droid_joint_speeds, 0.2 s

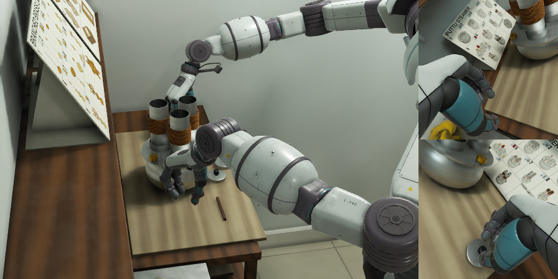R joints 71 50 -69 76 95 -49 -40, 775 -312 70, -1 0 -100, 60 80 0, 23, tips 21 37 153, 34 80 154, 9 80 155. L joints 54 63 -44 111 65 -61 11, 660 304 206, 0 0 -100, -87 49 0, 33, tips 22 -31 153, 34 -84 155, 9 -84 154. Torso joints 539. Base. Camera 452 1608 1174, 10 -85 -52, -99 -12 1

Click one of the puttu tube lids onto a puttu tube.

[-0.08, -0.05, 0.02, -0.08, 0.00, 0.06, -0.08, 0.81, 0.000, 0.000, 0.000, 0.000, 0.000, 0.000, 0.000, 0.000, 0.000, 0.00, 0.00, 0.00, 0.00, 0.00, 0.00, 0.00, 0.73, 0.000, 0.000, 0.000, 0.000, 0.000, 0.000, 0.000, 0.000, 0.000, 0.000, 0.000, 0.000, 0.00]
